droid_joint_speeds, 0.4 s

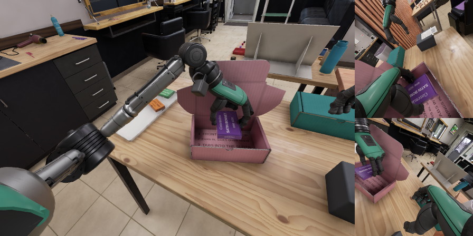R joints 54 49 -19 109 71 -89 13, 527 -217 174, -7 16 -98, 90 43 0, 62, tips 15 8 124, 21 85 125, 4 86 125, -13 86 121, -27 88 109. L joints 61 27 -38 100 72 -87 -23, 513 35 108, 0 -1 -100, -26 96 -1, 60, tips 15 -8 124, 24 -83 126, 6 -83 125, -10 -43 56, -22 -42 51. Torso joints 202. Base. Head 22 33. Camera 160 33 435, 67 31 -67, 37 -93 -7

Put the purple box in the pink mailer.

[0.00, 0.00, 0.00, 0.00, 0.00, 0.00, 0.00, 0.35, 0.000, 0.000, 0.000, 0.000, 0.000, 0.000, 0.000, 0.000, 0.000, 0.000, 0.000, 0.000, 0.000, 0.000, 0.000, -0.11, 0.02, -0.03, 0.00, -0.05, 0.09, -0.06, 0.53, 0.002, -0.001, 0.001, 0.000, 0.000, 0.000, 0.000, 0.000, 0.000, 0.000, 0.000, 0.000, 0.000, 0.000, 0.000, 0.000, 0.000, 0.000, 0.000, 0.00, 0.00]
